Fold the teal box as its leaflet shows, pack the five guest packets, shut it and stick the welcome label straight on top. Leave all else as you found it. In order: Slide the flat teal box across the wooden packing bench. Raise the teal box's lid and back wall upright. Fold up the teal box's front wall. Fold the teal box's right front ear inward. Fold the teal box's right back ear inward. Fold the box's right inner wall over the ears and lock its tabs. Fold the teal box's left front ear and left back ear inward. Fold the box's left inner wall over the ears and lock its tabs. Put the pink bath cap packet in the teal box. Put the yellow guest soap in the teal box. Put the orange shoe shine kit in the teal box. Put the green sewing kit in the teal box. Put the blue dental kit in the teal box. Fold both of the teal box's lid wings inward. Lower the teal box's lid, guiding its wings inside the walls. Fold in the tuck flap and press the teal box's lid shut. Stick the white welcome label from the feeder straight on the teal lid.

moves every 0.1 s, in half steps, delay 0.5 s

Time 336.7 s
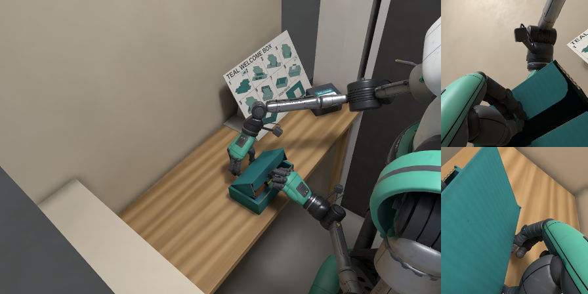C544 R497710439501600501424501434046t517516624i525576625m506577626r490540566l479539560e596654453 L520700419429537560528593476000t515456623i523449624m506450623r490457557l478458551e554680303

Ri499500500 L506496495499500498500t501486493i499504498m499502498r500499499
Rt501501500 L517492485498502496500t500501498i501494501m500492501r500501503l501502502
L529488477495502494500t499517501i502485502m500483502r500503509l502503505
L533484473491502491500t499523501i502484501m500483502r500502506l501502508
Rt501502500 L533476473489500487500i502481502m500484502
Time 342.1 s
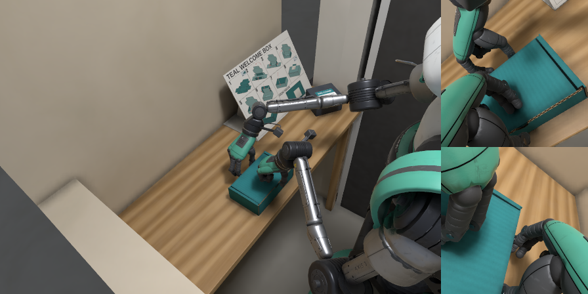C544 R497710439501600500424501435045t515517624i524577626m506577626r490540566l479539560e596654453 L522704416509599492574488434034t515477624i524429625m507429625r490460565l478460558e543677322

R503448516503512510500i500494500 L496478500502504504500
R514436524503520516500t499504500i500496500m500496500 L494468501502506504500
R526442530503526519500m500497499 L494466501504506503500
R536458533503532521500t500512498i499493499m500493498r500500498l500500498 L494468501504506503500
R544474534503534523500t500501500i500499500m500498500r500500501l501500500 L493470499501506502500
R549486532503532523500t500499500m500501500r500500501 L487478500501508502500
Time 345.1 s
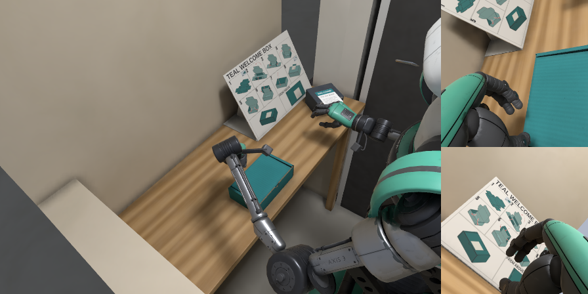C544 R571694478450563559448423537030t515524625i524569626m506569625r490540566l479539560e668669383 L494690420500600497488497401033t515477624i524430625m507429625r490460566l479460560e521662323

R556516546503516510500e499506516 L493502504502516499500
R534510528 L496500502
R512502510
L499500498500500500500
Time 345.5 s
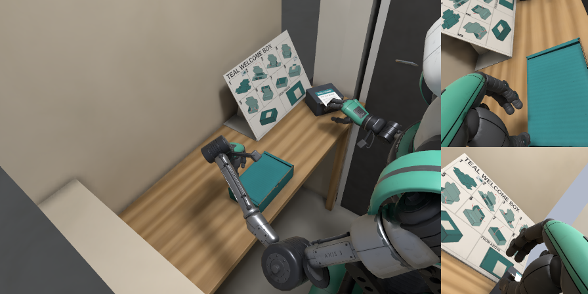C544 R587698491453556568463418543030t515524625i524569626m506569625r490540566l479539560e664671381 L492691420500600499465499406033t515477624i524430625m507429625r490460566l479460560e518659328

R500498500 L499500498
hold
R497500508
R494502523e500510522
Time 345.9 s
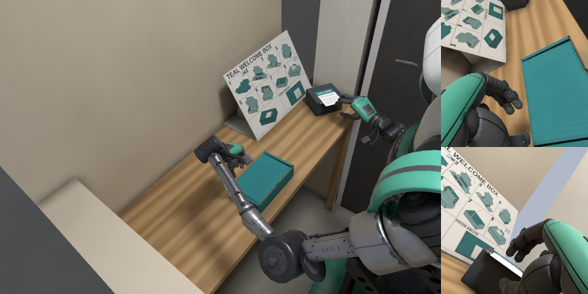C544 R596701498455553572471415544030t515524625i524569626m506569625r490540566l479539560e664671383 L490692421500600500457500410033t515477624i524430625m507429625r490460566l479460560e517658329

R491502536e498514537
R488504539e495514540
R488502539e492514538
R490504538e489514537
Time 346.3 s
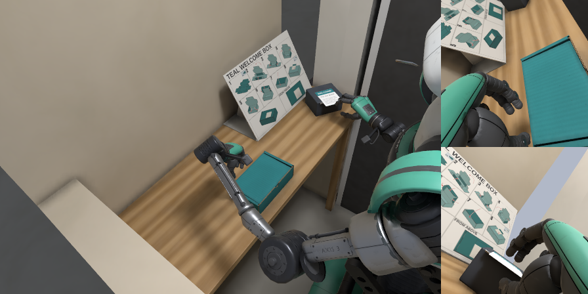C544 R596701498456553572471415544030t515524625i524569626m506569625r490540566l479539560e664671383 L490691421500600500457500410033t515477624i524430625m507429625r490460566l479460560e517658329

R493502530e491512527
R495500516e494506514
Re497502504
hold
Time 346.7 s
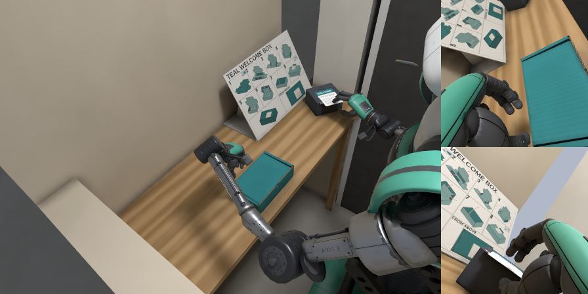C544 R594701504456553572471415544030t515524625i524569626m506569625r490540566l479539560e664674389 L490691421500600500457500410033t515477624i524430625m507429625r490460566l479460560e517658329

hold
Rt500503500i500496500m500497500
Rt500506500i500494500m500495500
Ri500494500m500494500
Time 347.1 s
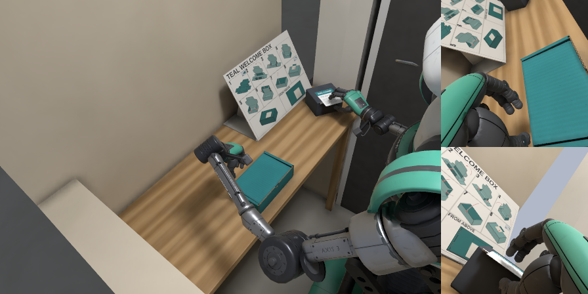C544 R592702511456553572471415544030t515524625i524569626m506569625r490540566l479539560e662676395 L490692421500600500457500410033t515477624i524430625m507429625r490460566l479460560e517658329

Rt500505500i500494500m500494500
Rt500504500i500494500m500494500
Rt500505500i500494500m500494500
Rt500505500i500494500m500494500
Rt500505500i500494500m500494500
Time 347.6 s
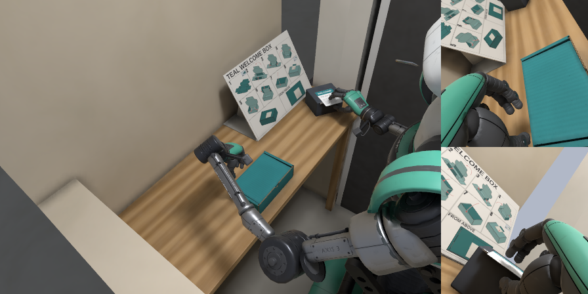C544 R592702510456553572471415544022t515528625i524565626m506566626r490540566l479539560e662676395 L490692421500600500457500410033t515477624i524430625m507429625r490460566l479460560e517658329

Rt500505500i500493500m500494500
Rt500505500m500495500
Ri499498499m500499499
Rt500507498i499495498m499496498r500500499
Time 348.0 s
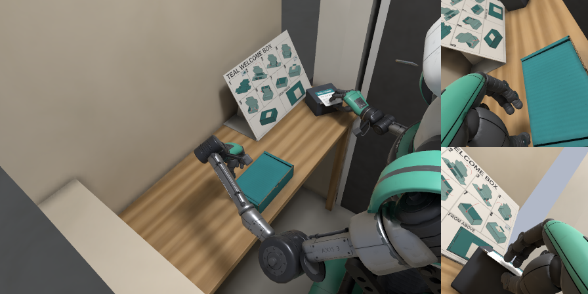C544 R592702510456553572471415544012t515533625i524559626m506559626r490540566l479539560e662676395 L490692421500600500457500410033t515477624i524430625m507429625r490460566l479460560e517658329

Rt501513495i498493497m499494496r500500497l500500497
Rt502517493i498492496m499492496l501500497
Ri498493497r500500497
Ri498493497m500494497r500500497l501501497
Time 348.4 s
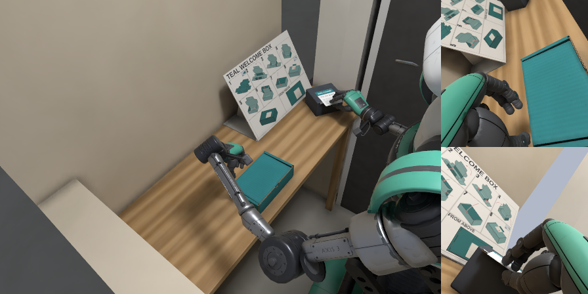C544 R592702510456553572471415544003t515536625i525554627m507554627r490540566l479539560e662676395 L490691421500600500457500410033t515477624i524430625m507429625r490460566l479460560e517658329

Rt501514495i498492497
Rr500500497
Rr500500497l500500498
hold
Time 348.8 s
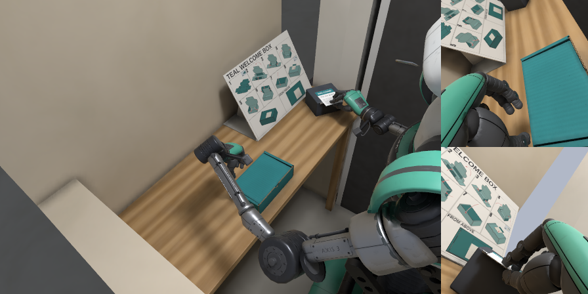C544 R592701510456553573471415544000t515537625i524552626m506553625r490540564l479539557e662676395 L490692421500600500457500410033t515477624i524430625m507429625r490460566l479460560e517658329

R500494500i498493497r500501497l500500498
R500476500
R500458500
R500446500m499498499r499501499l500501499
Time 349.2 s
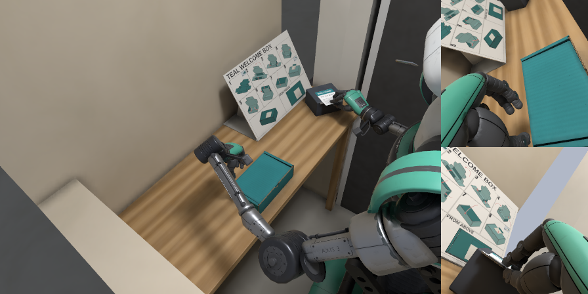C544 R592701510455552573472415544000t515538624i524551626m507552625r490540560l479540554e662676395 L490692421500600500457500410033t515477624i524430625m507429625r490460566l479460560e517658329

R501442497
R499444498i500497498m499496498r499501499
R500446500
R498448501
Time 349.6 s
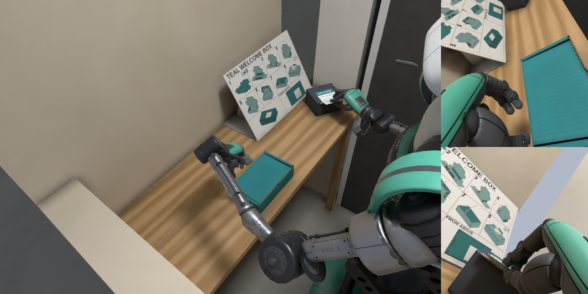C544 R592699511456553572471415544000t515539624i523551626m506550624r491541557l479540552e662676394 L490692421500600500457500410033t515477624i524430625m507429625r490460566l479460560e517658329

R500458500
R500476500
hold
hold
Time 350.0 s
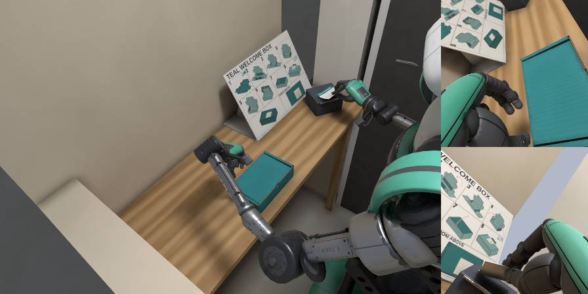C544 R592689510456553572471415545000t514539624i523548625m506552625r490542557l478541552e665674393 L490691421500600500457500410033t515477624i524430625m507429625r490460566l479460560e517658329

hold
hold
hold
R500500500t503514495i499498499m500495498r500501499l500501499
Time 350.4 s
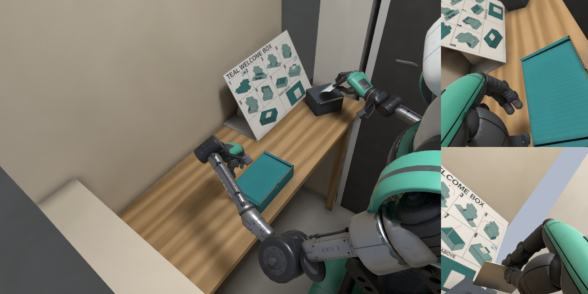C544 R592681510456553572471415545000t514539624i524548625m506552625r490542556l478541551e666674393 L490692421500600500457500410033t515477624i524430625m507429625r490460566l479460560e517658329

hold
hold
Re488504495
hold
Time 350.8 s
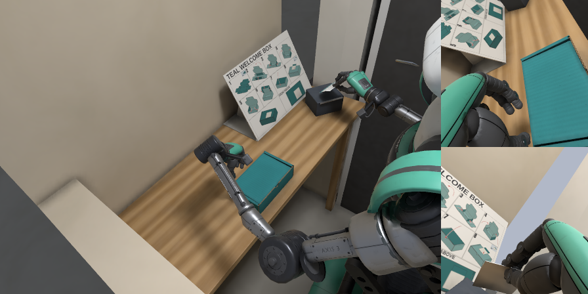C544 R592680510456553572471415545000t514539624i524548625m506552625r490542556l478541551e666674394 L490692421500600500457500410033t515477624i524430625m507429625r490460566l479460560e517658329

R499500498
R482494486495498498500
R456486470487494497500
R432478453481492494500e541484533
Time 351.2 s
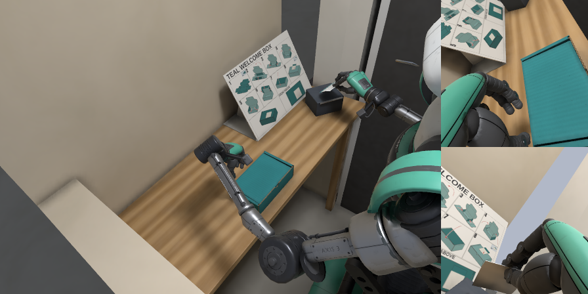C544 R592681510456553572471415544000t514539624i523548625m506552625r490543556l478542551e666674394 L490692421500600500457500410033t515477624i524430625m507429625r490460566l479460560e517658329

R420474441479490493500
R416474434479488493500
R415480431478486495500
R417484427480486496500
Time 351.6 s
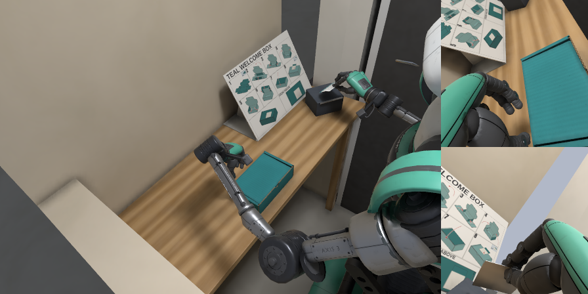C544 R591680510456554572471416545000t514539624i523548625m506552625r490543556l478542551e665674393 L490692421500600500457500410033t515477624i524430625m507429625r490460566l479460560e517658329

R422490423485488501500
R426496418489490505500e472516494
R429502415493490508500e480512496
R432504411494488510500e489506505
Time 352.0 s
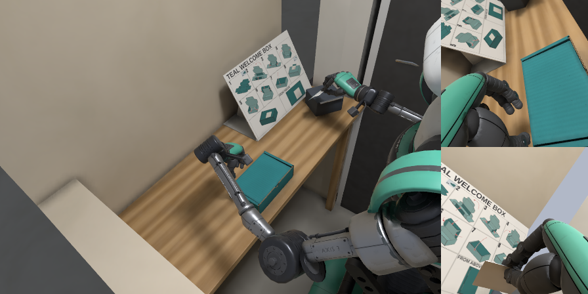C544 R574676496454566559463425555000t514539624i523548625m506552625r490543556l478542551e672671403 L490692421500600500457500410033t515477624i524430625m507429625r490460566l479460560e517658329

R434508412495488512500e487508500
R435510414495490512500e482508500
R435510414496492511500e478510509
R438510419498492510500t504514495e478510518
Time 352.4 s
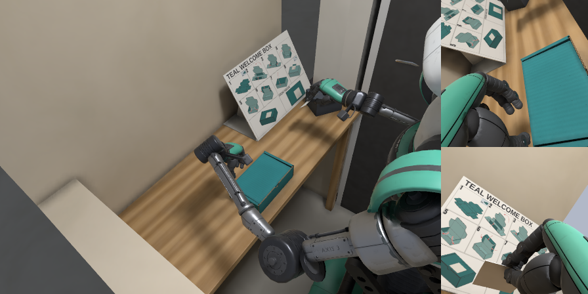C544 R560675482450571549459430559000t514539624i523548625m506552625r490543556l478542551e668674403 L490692421500600500457500410033t515477624i524430625m507429625r490460566l479460560e517658329

R442512424498492510500e475512508
R448512430500492509500e471512505
R449512433500494509500e471512514
R452514439503494510500e469512524
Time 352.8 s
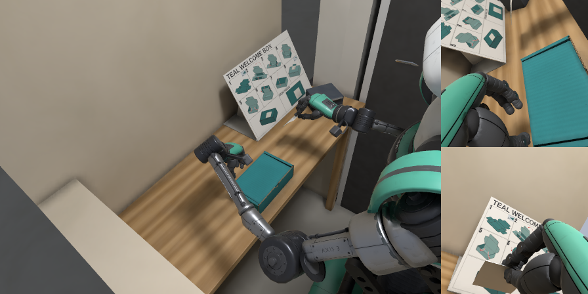C544 R547676464442569543460430559000t514539624i523548625m506552625r490543556l478542551e665676403 L490692421500600500457500410033t515477624i524430625m507429625r490460566l479460560e517658329

R456514442503496510500e467510523
R456514442504496509500e464510522
R456512442504496507500e460510522
R457512443504496507500e458510523
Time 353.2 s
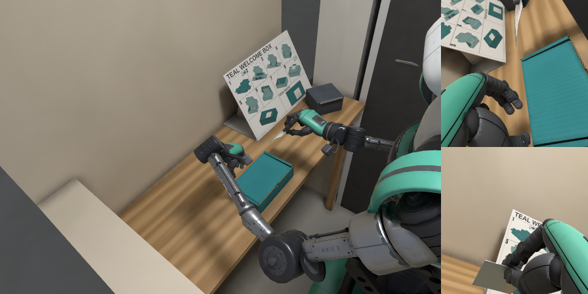C544 R535678449435565540462427557000t514539624i523548625m506552625r490543556l478542551e660678404 L490692421500600500457500410033t515477624i524430625m507429625r490460566l479460560e517658329

R458512447502496508500e457508521
R472508465e469506515
R488504484501498502500
hold
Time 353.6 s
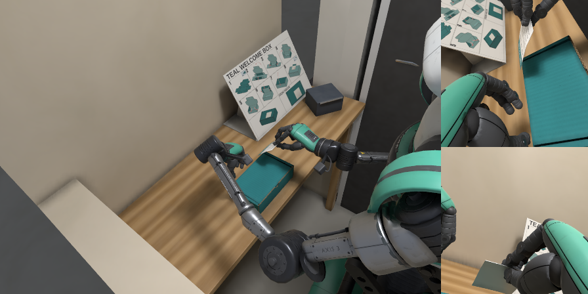C544 R524681435430559539466423554000t514539624i523548625m506552625r490543556l478542551e651681410 L490691421500600500457500410033t515477624i524430625m507429625r490460566l479460560e517658329

hold
R503498501
R503504501
R502520504500498500500
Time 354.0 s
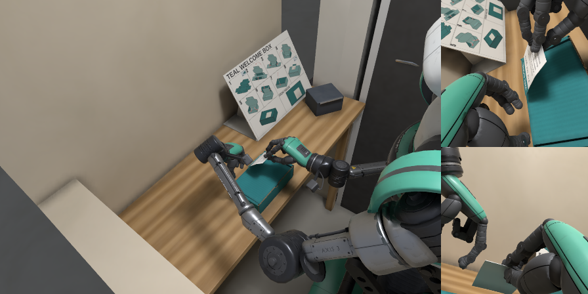C544 R517683426427556539468421553000t514539624i523548625m506552625r490543556l478542551e644682413 L490692421500600500457500410033t515477624i524430625m507429625r490460566l479460560e517658329

R504532505
R506534504
R510532497
R513532491
